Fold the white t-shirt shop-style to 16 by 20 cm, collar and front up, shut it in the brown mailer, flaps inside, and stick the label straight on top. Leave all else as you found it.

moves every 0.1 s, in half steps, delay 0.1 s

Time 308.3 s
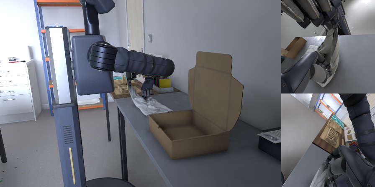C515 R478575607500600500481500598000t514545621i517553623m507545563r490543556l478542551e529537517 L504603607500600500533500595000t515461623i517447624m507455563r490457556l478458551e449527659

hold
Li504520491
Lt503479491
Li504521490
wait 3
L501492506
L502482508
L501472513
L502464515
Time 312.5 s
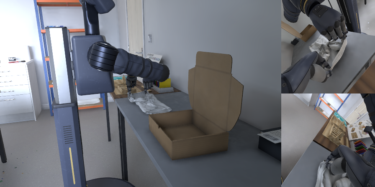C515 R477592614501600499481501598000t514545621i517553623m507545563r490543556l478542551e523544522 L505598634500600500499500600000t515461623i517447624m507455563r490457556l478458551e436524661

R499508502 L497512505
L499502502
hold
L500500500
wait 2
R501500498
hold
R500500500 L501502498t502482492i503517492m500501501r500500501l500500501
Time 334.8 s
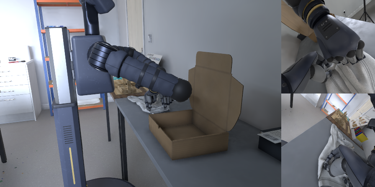C515 R509603558500600500472500596000t516539622i518555623m507543568r490540560l479540555e538551458 L533603564500600500472500596000t516461622i517444623m506456567r490459560l479460555e480528644

Rt501517494i501485494m500500497l500501498 Lt501486495i501513495m500500497l500500498
Rt501511497i501491497m500500497r500501498l500501498 Lt501490497i501510497m500500497r500499497l500499498
Rt501513495i502488496l500501498 Lt502484494i503516494m500499498
R503508499t501512496i502489497m500501498r499501499 Lt502483493l500499499
Rt502518493i503483493r499501499l500501499 Lt502480492i503518492m500499499r499499499l500499499
Rt503524490i504479490m500502499 Lt502480492i503519492
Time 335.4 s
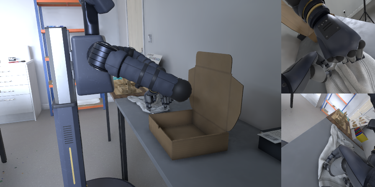C515 R509603558500600500472500596000t515539623i516554624m507544563r490541557l478541551e538551458 L533603564500600500472500596000t515461623i516444624m506455563r490458556l478459551e480528644

Rt503529486i505475486r500502499 Lr499498499
R503506499t504530485i506473486 L502506501t503479491
Ri506473485 Li504520491
R503508499
Rt504531484i506472485
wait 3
Ri506472484
R503506499 L501508503
hold
hold
R502496501 L501496503
R503484502 L500482504
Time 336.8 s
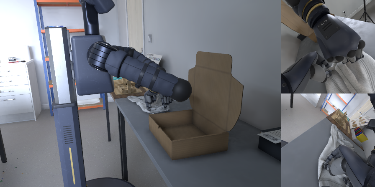C515 R509603558500600500472500596000t515539623i516554624m507545563r490543556l478542551e538551458 L532603564500600500472500596000t515461623i516444624m506455563r489457556l478458551e480527644

R500468507 L500466507
R498456511 L496454510
R496452514 L494450513
R495452516 L495454516
R494452517 L496454517e486472510
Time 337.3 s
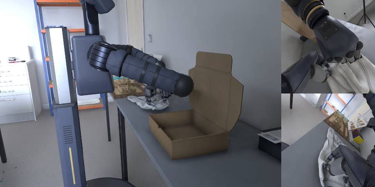C515 R508591561500600500472500596000t515539623i516554624m507545563r490543556l478542551e540546462 L532591568500600500472500596000t515460623i516444624m506455563r489457556l478458551e476522648

R495454518 L495456516
R496462514 L496462514
R496472510 L496472510
R497486505 L498486503
hold
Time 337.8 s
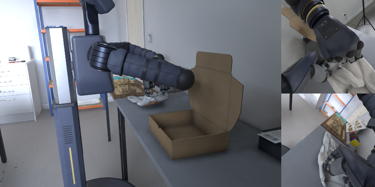C515 R507582564500600500472500596000t515539623i516554624m507545563r490543556l478542551e542542467 L531583571500600500472500596000t515460623i516444624m506455563r489457556l478458551e473518650

L500500500
hold
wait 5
R498484506 L498484506
R496468514 L496466514
R493452522 L493450522
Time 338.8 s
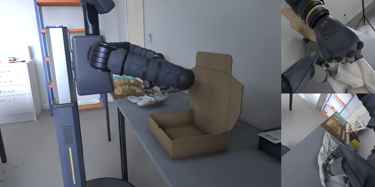C515 R507580565500600500472500596000t515539623i516554624m507545563r490543556l478542551e543540469 L531580572500600500472500596000t515460623i516444624m506455563r489457556l478458551e471516651

R490440527 L491442525
R492436528 L492436528e474472512
R492436528 L493436526e475468510
R492434528e505454537 L493434526
R492434528 L491434525
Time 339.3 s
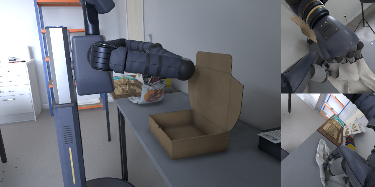C515 R505564573500600500472500596000t515539623i516554624m507545563r490543556l478542551e544530479 L529563579500600500472500596000t515460623i516444624m506455563r489457556l478458551e464509654

R490436527 L490436527
R490436527 L493436526
R493436526 L493436526
R494434525 L494436525
R492434523 L492434523
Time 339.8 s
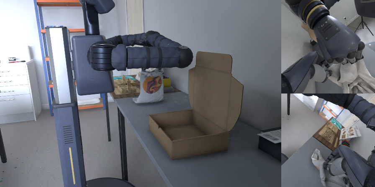C515 R503545580500600500472500596000t515539623i516554624m507545563r490543556l478542551e544518489 L526545586500600500472500596000t515460623i516444624m506455563r489457556l478458551e458505656

R491436525 L492434523e486474500
R491434525 L492434523
R492434523 L492434523
R495434518 L495434518
R498432511 L498432511
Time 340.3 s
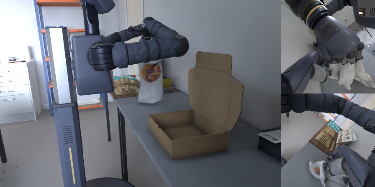C515 R501527587500600500472500596000t515539623i516554624m507545563r490543556l478542551e540507498 L524527593500600500472500596000t515460623i516444624m506455563r489457556l478458551e455499655

R498430506 L500430504
R498432503e485452512 L499432502e508468488
R499442502e487456506 L499442502
R499458502e489462502 L499458502
R499478502e494476498 L499478502
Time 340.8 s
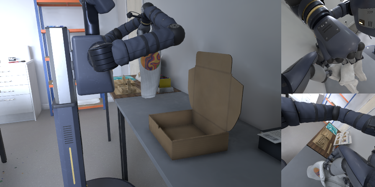C515 R500510588500600500472500596000t515539623i516554624m507545563r490543556l478542551e537495500 L524509594500600500472500596000t515460623i516444624m506455563r489457556l478458551e457492653

hold
hold
hold
hold
hold
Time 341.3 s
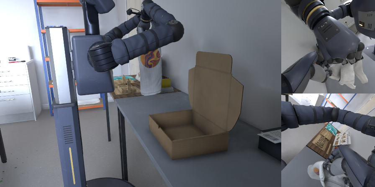C515 R500508589500600500472500596000t515539623i516554624m507545563r490543556l478542551e537494500 L524508595500600500472500596000t515460623i516444624m506455563r489457556l478458551e457492653

hold
hold
hold
hold
hold
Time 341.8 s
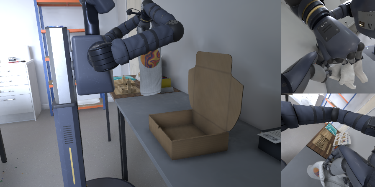C515 R500508589500600500472500596000t515539623i516554624m507545563r490543556l478542551e537494500 L524508595500600500472500596000t515460623i516444624m506455563r489457556l478458551e457492653

hold
hold
hold
hold
hold
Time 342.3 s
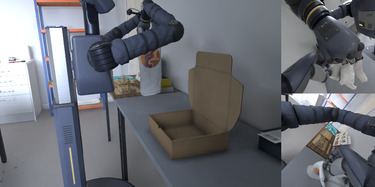C515 R500508589500600500472500596000t515539623i516554624m507545563r490543556l478542551e537494500 L524508595500600500472500596000t515460623i516444624m506455563r489457556l478458551e457492653

hold
hold
hold
R494498513e492484505 L497498512
R490498527e485468509 L492500528
R485500542e475460520 L485500545500498500500
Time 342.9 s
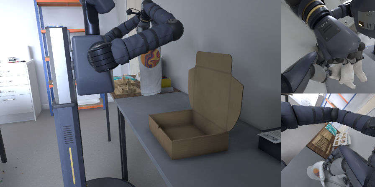C515 R500508591500600500472500596000t515539623i516554624m507545563r490543556l478542551e535491501 L523508597500600500472500596000t515460623i516444624m506455563r489457556l478458551e456493653

R482500555e468456527 L482500555
R481500556e464454531 L481500559
R482500555502500501500e462458530 L482500558503500499500
R485502554506502502500e467468526 L483504553506500502500
R486506552512502503500e473476521 L484506551512500503500
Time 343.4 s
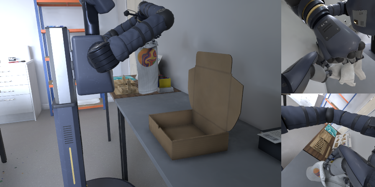C515 R495508607500600501472499596000t515539623i516554624m507545563r490543556l478542551e525480510 L518508613500600502471498596000t515460623i516444624m506455563r489457556l478458551e448496656

R484510551516500505500e482492521 L486510552516500505500
R485512550517500506500 L484512551516500505500
R486516548516500505500 L486514548516500505500
R489522540514500504500 L489520540514500504500
R495536516511500502500 L495536516510500504500
